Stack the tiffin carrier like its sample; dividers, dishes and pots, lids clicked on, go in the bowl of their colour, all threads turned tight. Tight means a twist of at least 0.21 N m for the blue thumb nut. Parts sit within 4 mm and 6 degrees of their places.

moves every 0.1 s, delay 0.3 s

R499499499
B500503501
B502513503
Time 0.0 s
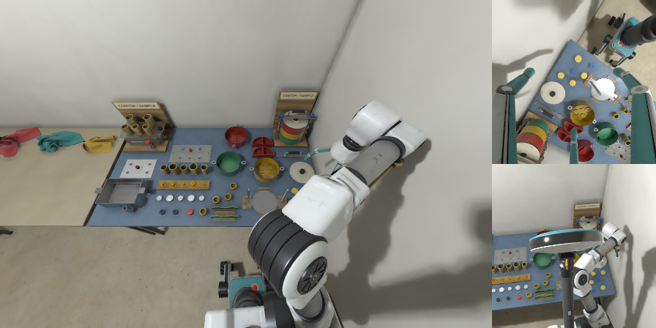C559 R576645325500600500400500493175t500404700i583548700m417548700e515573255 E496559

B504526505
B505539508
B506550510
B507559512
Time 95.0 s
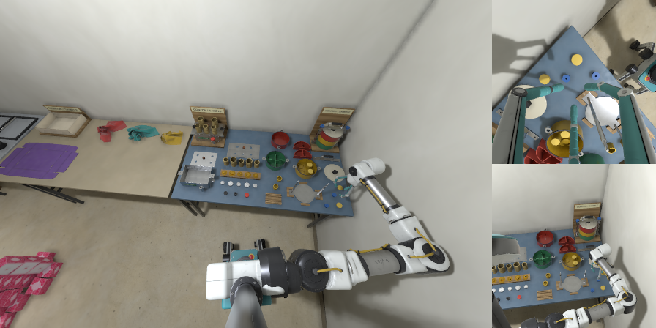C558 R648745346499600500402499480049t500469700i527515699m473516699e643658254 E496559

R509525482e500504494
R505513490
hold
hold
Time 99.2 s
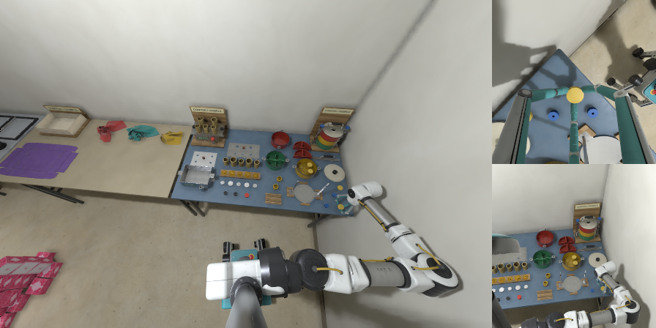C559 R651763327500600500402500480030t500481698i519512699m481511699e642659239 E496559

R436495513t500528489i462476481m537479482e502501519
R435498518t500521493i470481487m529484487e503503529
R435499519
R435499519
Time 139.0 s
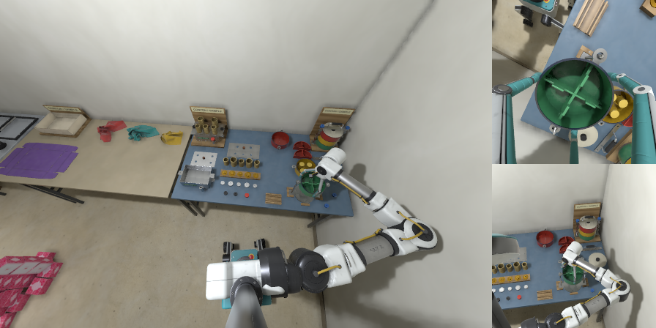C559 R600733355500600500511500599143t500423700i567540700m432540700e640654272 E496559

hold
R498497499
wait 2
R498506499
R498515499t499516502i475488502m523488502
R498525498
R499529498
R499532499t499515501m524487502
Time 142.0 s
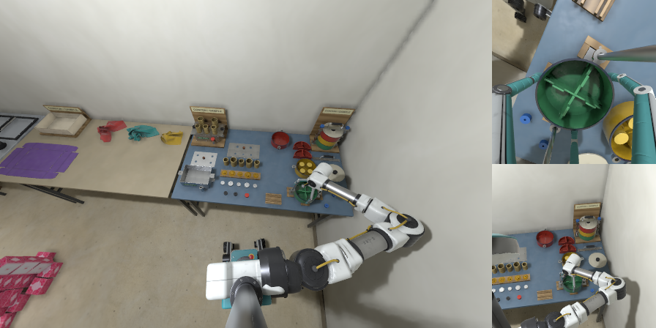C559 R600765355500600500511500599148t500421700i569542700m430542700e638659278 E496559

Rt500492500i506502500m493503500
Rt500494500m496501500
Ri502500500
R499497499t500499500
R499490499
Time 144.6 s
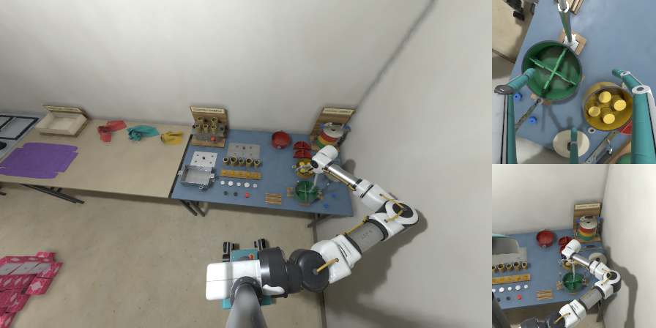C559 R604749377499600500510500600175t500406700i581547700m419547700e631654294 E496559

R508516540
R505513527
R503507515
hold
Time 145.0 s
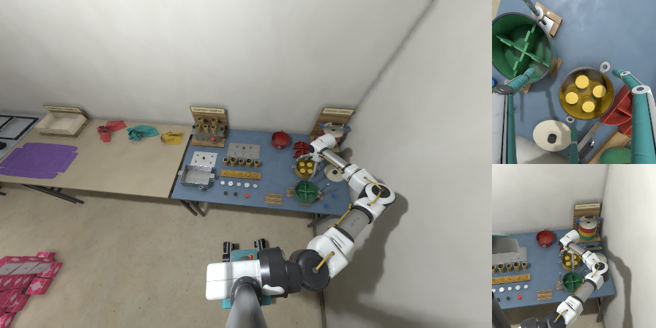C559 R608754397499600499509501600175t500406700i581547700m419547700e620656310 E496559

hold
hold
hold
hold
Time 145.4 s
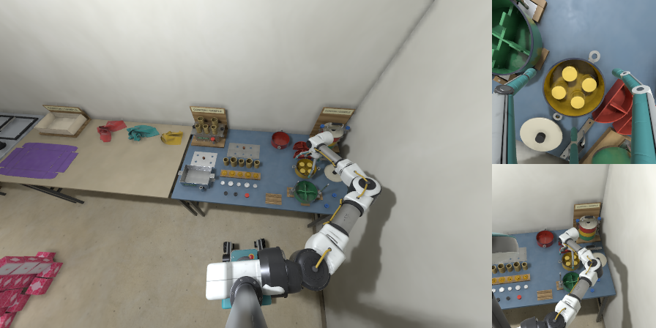C559 R610757403500600500509500600175t500406700i581547700m419547700e617658313 E496559

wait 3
R499504499
R499511499
R499518499
R499520499
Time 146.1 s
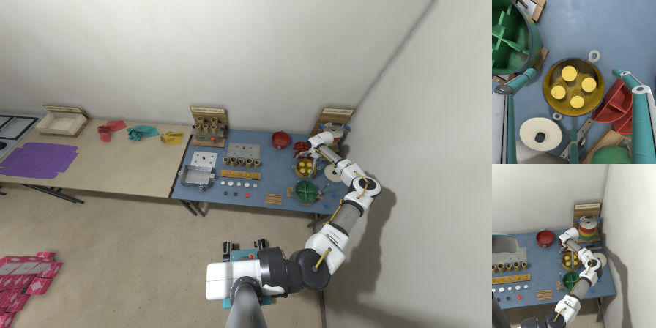C559 R610757403500600500509500600175t500406700i581547700m419547700e617658313 E496559

R499519498
R498515498
R499509498
R499503499
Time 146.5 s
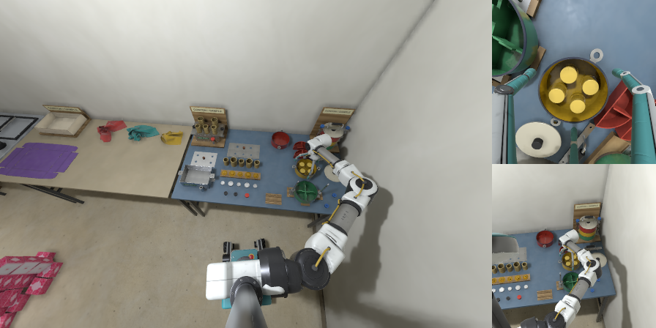C559 R610764403500600500509500600175t500406700i581547700m419547700e615661314 E496559

hold
hold
Rt500503500i498499500m502499500
Rt500505500i496498500m504498500
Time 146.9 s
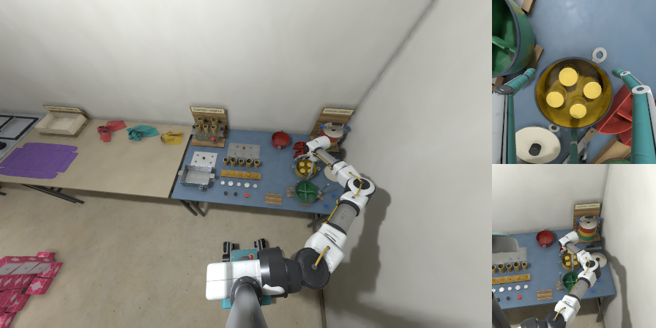C559 R610766403500600500509500600175t500406700i581547700m419547700e615663315 E496559

Rt500505500i496498500m504498500
Rt500505500i497498500m504498500
Rt500505500i497498500m504498500
Rt500504500i497498500m504498500
Rt500504500i497498500m503498500
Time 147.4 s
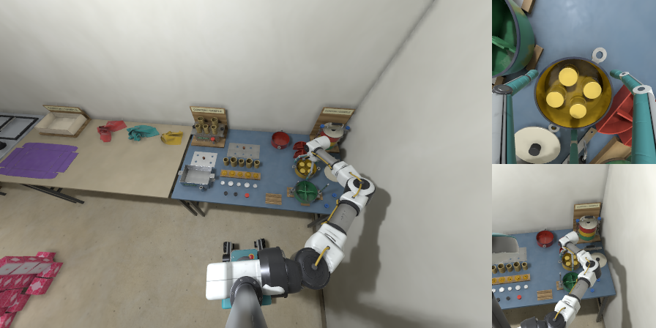C559 R610766403500600500509500600163t500413700i576544700m424544700e615663315 E496559

Rt500504500i497498500m503498500
Rt500504500i497498500m503498500
Rt500499500i497498500m503498500
Ri497498500m503498500
Ri497498500m503498500
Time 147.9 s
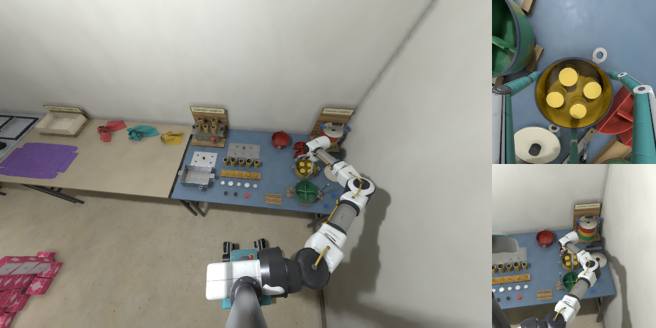C559 R610766403500600500509500600149t500420700i571541700m430541700e615663315 E496559

Rt500504501i496498501m504498501
Rt500512501i488493502m512493502
Rt500518502i479488503m521488503
Rt500518502i476487503m524486503
R499497499t500516502i476486502m524486502
R498490498
R498479497
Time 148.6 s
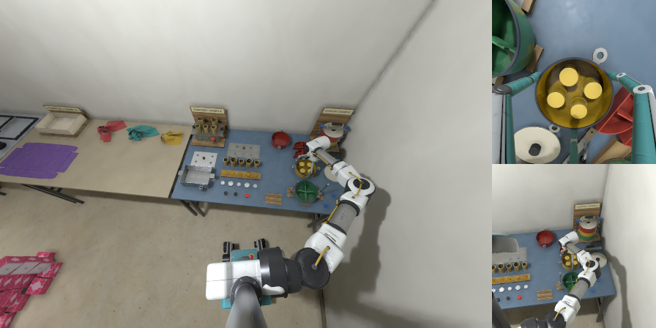C559 R610766403500600500509500600144t500422700i568539700m432539700e615663315 E496559

R498464494m524487502e507485495
R497451489e512479489
R496441485e515476484
R495435483e516477481
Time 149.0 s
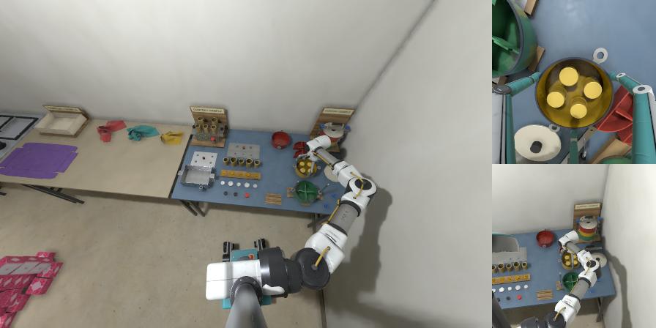C559 R609761402500600500509500600143t500422700i568539700m433539700e616660313 E496559

R495433482e514478483
R495435481e512481484
R493440474i476487502m524488502e514482479
R491450464
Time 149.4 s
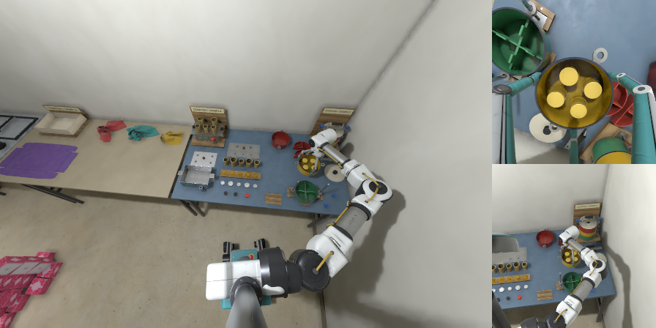C559 R608741397500600501509499600143t500422700i568539700m433539700e622651306 E496559

R489467451499501500500
R487482442
R487494440
R488498443
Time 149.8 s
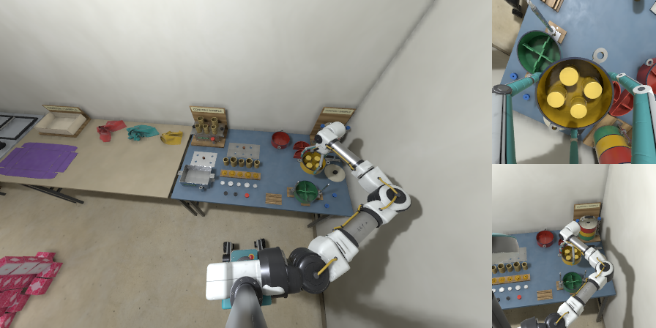C559 R606723386500600501509499600143t500422700i568539700m433539700e629646296 E496559

R490499449
R492499454
R494500461t500516502m524489502
R495500470
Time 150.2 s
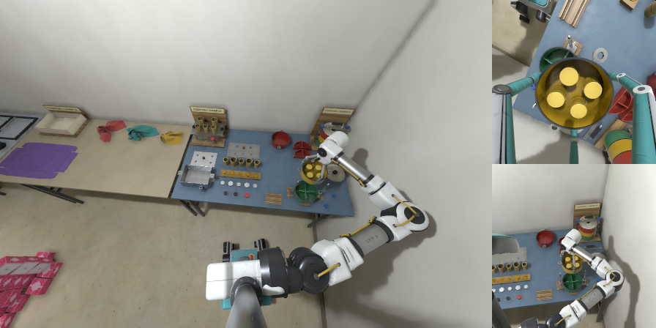C559 R602722367500600501510499600143t500422700i568539700m433539700e636649282 E496559

R497499481
R498498491
hold
Ri476488502
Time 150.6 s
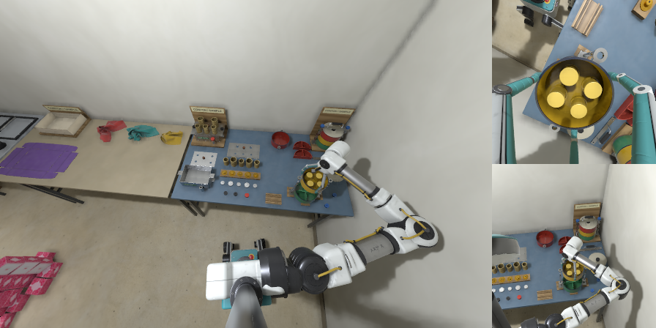C559 R601723357500600500510500600143t500422700i568539700m433539700e639652273 E496559

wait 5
R498502498501500499500
R498506497502500498500m525490502
R498509497
R499509497
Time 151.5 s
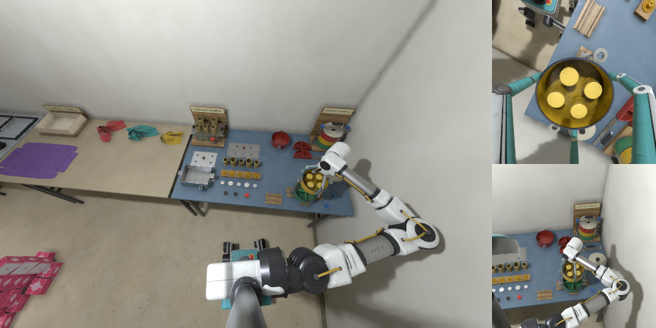C559 R601723356500600500510500600143t500422700i568540700m433539700e640652273 E496559

R499509498
R499510499
R499508499
R499507499
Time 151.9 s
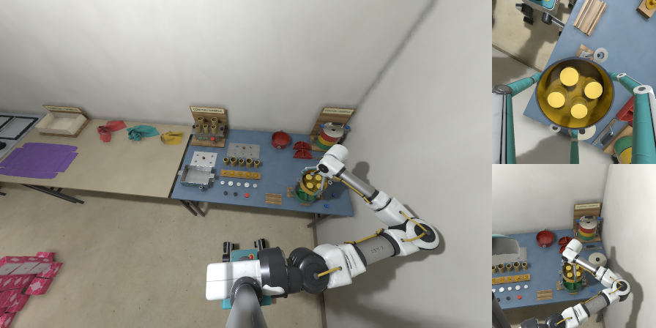C559 R601727356502600501510498600144t500423700i569540700m433540700e640653272 E496559

R498505499
R498505498
Ri475489503m524488502
hold
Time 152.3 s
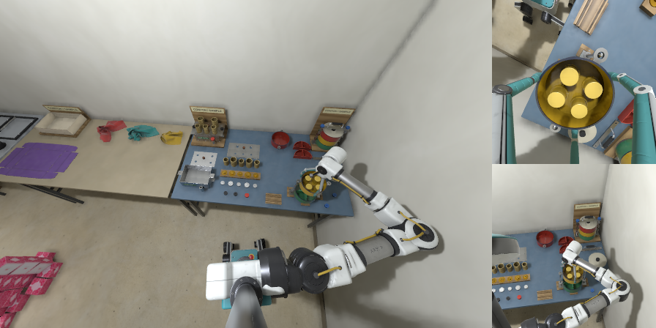C559 R601730356502600501510499600144t500423700i569540700m433541700e640654272 E496559

R499499499
Ri474487502
R499499499
hold
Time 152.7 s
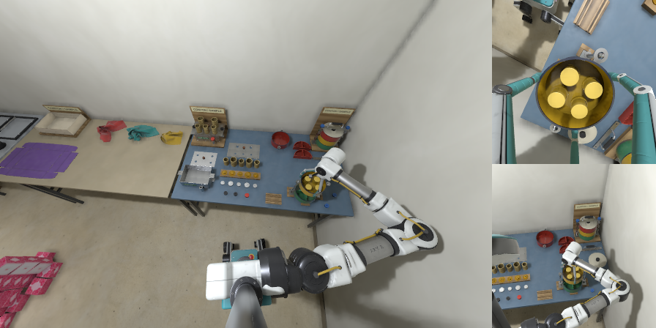C559 R601731356502600501509498600144t500423700i568541700m433541700e640654272 E496559

R499497499i475488502
R499495499
hold
R498496499
R498497498
hold
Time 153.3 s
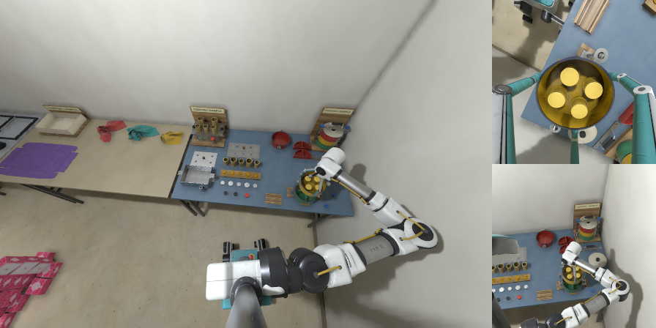C559 R601731356502600501509499600144t500423700i568541700m433541700e640654272 E496559

R500498498
R501499498
R501499499
R500499500
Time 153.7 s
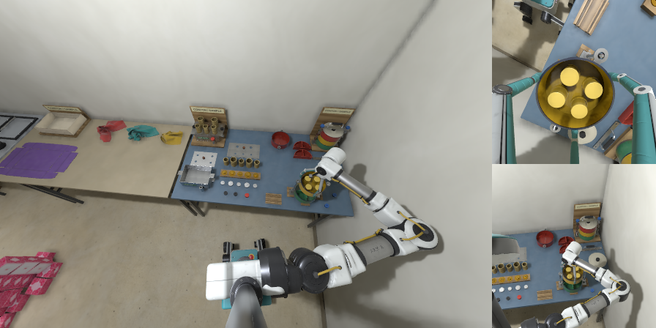C559 R600731355502600501510499600144t500423700i568541700m433541700e640654272 E496559

R498498501
hold
R497499500t501515502i474488502m525489502
R497499498
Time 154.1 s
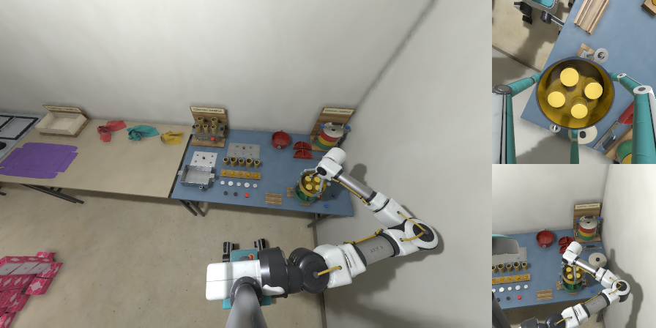C559 R601731356502600501510499600144t500423700i568541700m433540700e640654272 E496559

R498499497
Rt501514502i475488503m524490502
R500498498
R501499498
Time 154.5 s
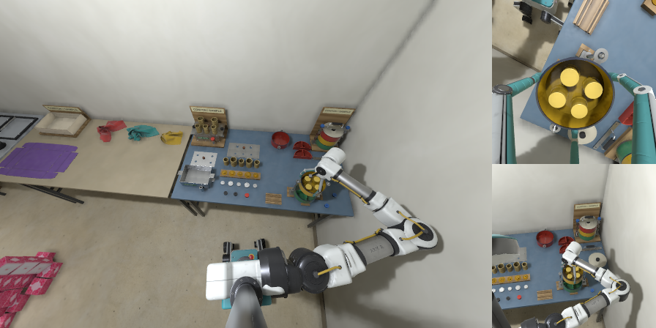C559 R600732356502600501510499600143t500424700i568541700m433541700e640654272 E496559

R501499500t501514501i474488502m525489502
R500499500
R498498500
R498498499
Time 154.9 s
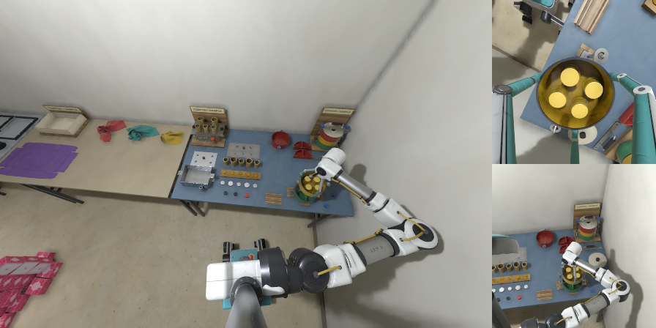C559 R601732355502600501510499600144t500424700i569541700m434541700e640654272 E496559

hold
hold
R498506499
R498514499e501500500
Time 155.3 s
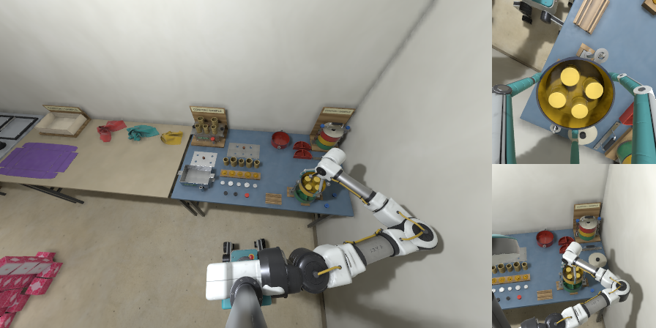C559 R601732356502600501510499600143t500424700i569541700m434541700e640654272 E496559

R499524499t501513502i475489502m524489502e501501501
R499528499e500501501
R499531498t501514502i474488502
R499530499
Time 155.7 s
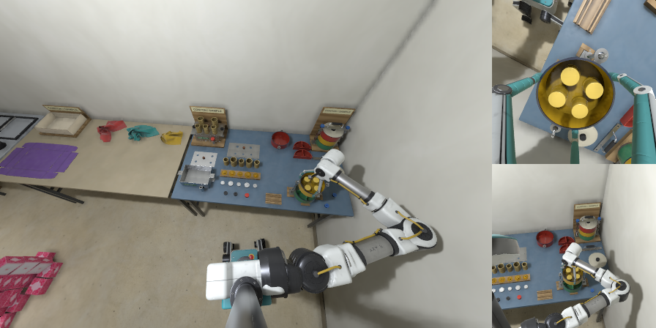C559 R601737356502600501510499600143t500424700i568542700m433541700e640654273 E496559

R499524499
R499517499t501513502i474489502
R498511498
R499508498
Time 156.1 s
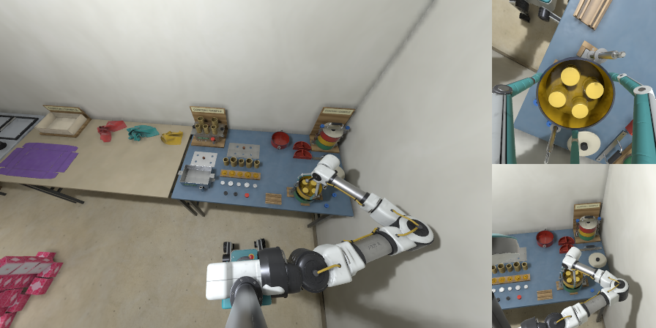C559 R601748356502600501510499600143t500424700i568542700m433541700e639656274 E496559

R499504499
R499501499
hold
Rt501513501m524490502
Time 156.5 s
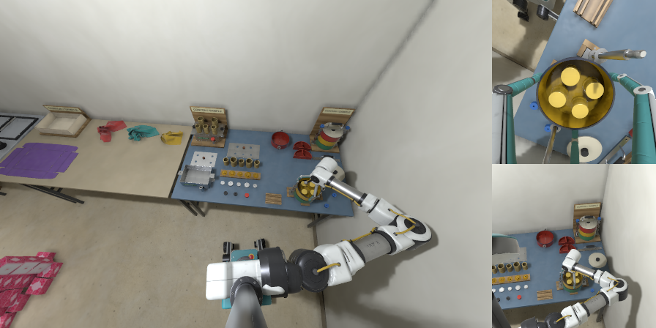C559 R601752356502600501510499600144t500424700i568542700m433541700e639656275 E496559

Rt501513501
R499499499t501510501i481491502m518492502
Rt500503501i494497501m506497501
Rt500499500i501500500m499500500
Rt500499500i501501500m499501500
Rt500498500i501501500m499501500
Rt500498500i502501500m499501500
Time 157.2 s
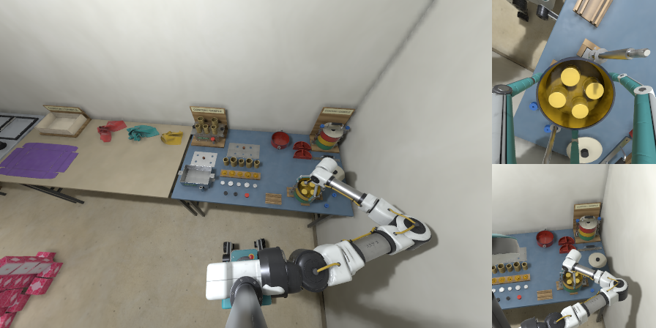C559 R601752356501600501510499600146t500423700i569542700m432542700e639656275 E496559

Rt500493500i505502500m495502500
Rt500491500i506502500m493502500
Ri503500500m495501500
Ri501499500m498500500
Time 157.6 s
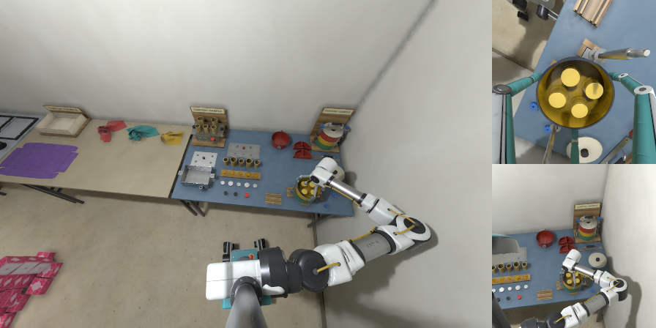C559 R601752356502600501510499600154t500419700i573544700m429543700e639656275 E496559

R499497499
R499490499
R499482499
R499476498
R499475498
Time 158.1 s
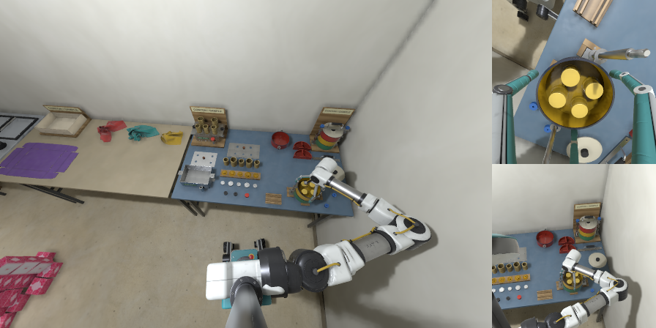C559 R601752356502600501510499600163t500412700i576544700m424545700e639656275 E496559

R499481499
hold
hold
hold
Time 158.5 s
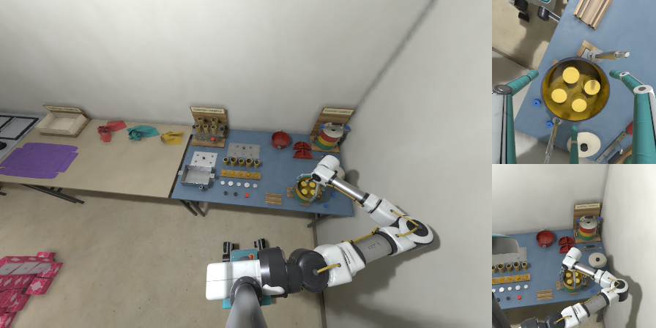C559 R601745356502600502510498600163t500412700i576544700m424545700e640656273 E496559

hold
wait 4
R499490499t500495500i505503500m495502500
R499480499
R499466499
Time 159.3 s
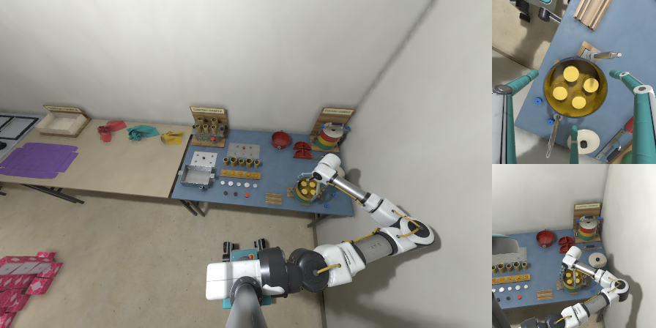C559 R601744356502600501510499600163t500412700i576544700m424545700e640655273 E496559

R498456498t500499500
R498450499
R498450499
R499459499
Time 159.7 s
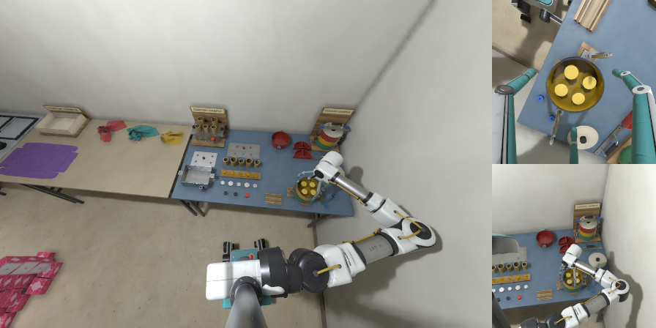C559 R601735356502600502510498600174t500407700i581547699m419547700e640654272 E496559

R499470499
R499483499
hold
hold
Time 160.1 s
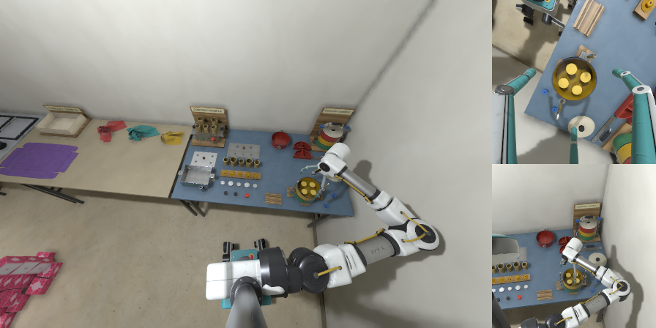C559 R601720356502600502510498600175t500406700i581547700m419547700e640652272 E496559

hold
B501501500
B506503500
B516508500
B527514500
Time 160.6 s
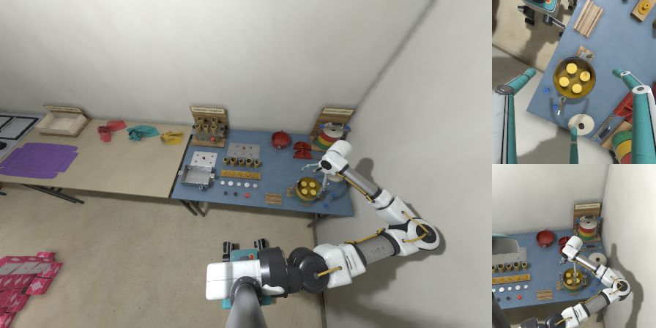C559 R601718356502600501510498600175t500406700i581547699m419547700e640652273 E496559

B538519500
B548523500
B555526501
B559529501
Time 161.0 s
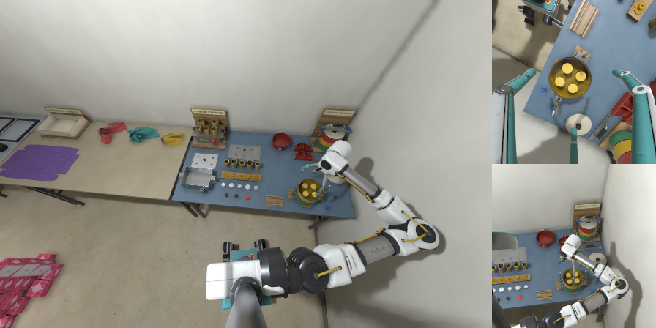C558 R599719356501600502510498600175t500406700i581547700m419547700e636652276 E496559

B561529501
B561529500
B558527500
B553525501
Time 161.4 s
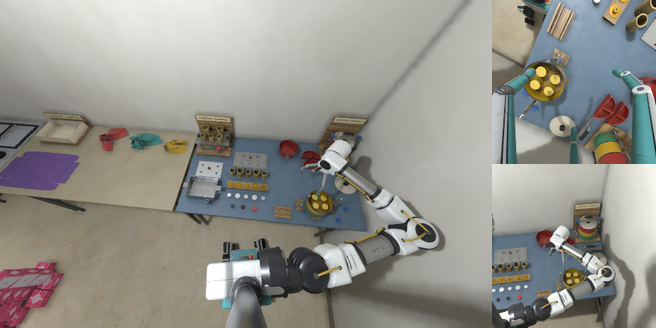C559 R599718356502600501510498600175t500406700i581547700m419547700e637652276 E496559

B545521501
B536517501
B525512500
B513506500
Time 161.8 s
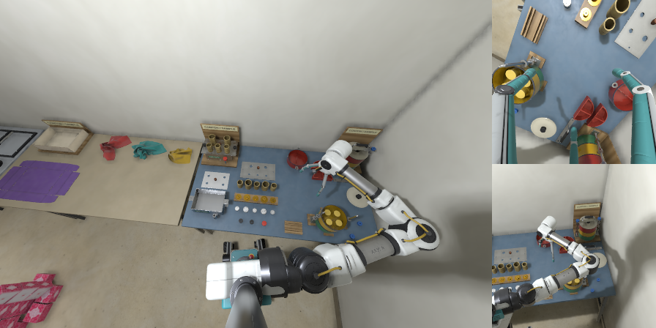C559 R601718356502600501509499600175t500406700i581547700m419547700e640652274 E496559

hold
hold
hold
R498499500
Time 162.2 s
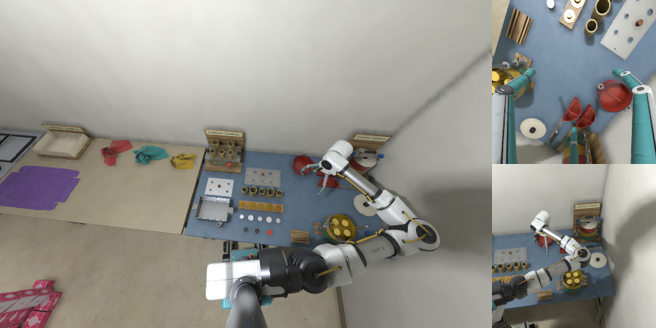C559 R602718355502600501510499600175t500406700i581547700m419547700e642652271 E496559

hold
hold
hold
hold
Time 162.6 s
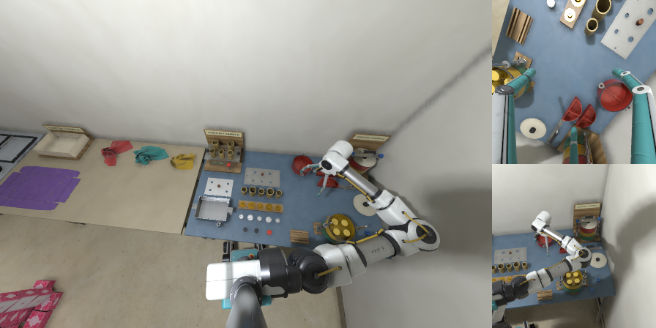C559 R601719356501600501510499600175t500406700i581547700m419547700e640652272 E496559

hold
hold
E490500
E465500
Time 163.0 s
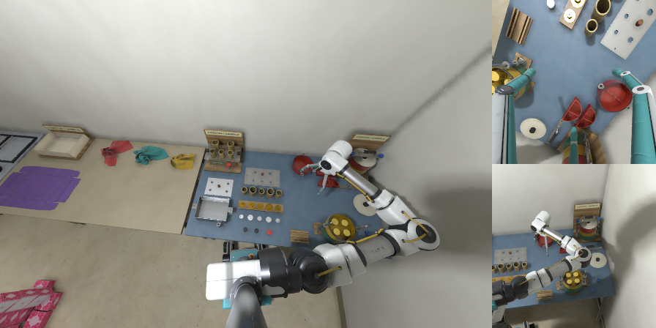C559 R601719356502600501510498600175t500406700i581547700m419547700e640652273 E496559

E431500
E398500
E379500
E377500
E394500
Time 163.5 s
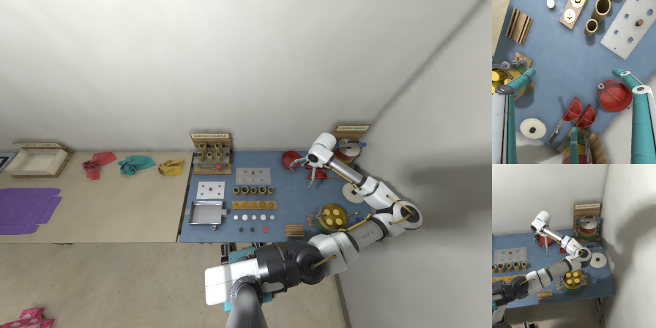C559 R572718375501600502488498599175t500406700i581547700m419547700e628652302 E483559

E427500
hold
hold
hold
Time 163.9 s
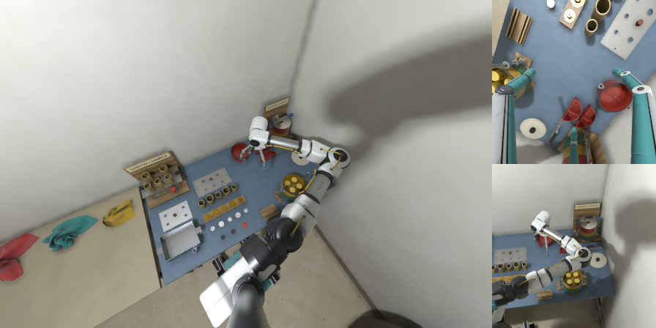C559 R502718392500600502445498583175t500406700i581547700m419547700e585652352 E457559

hold
hold
hold
R495504505500498500500
R489511513500496500500
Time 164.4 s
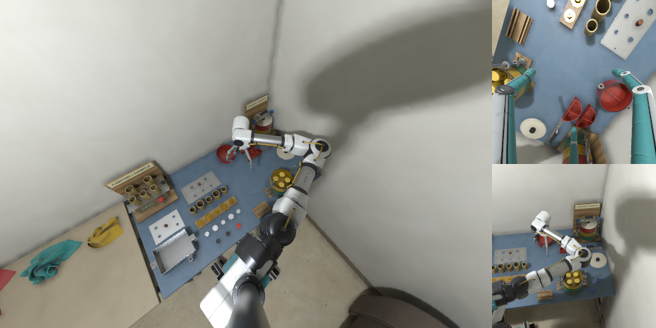C559 R493718392500600502440499580175t500406700i581547700m419547700e578652357 E454559

R480522524500494500500
R472529533500491500500
R468534538500490500500
R466536541500489500500
R466537542500489500500e453503519
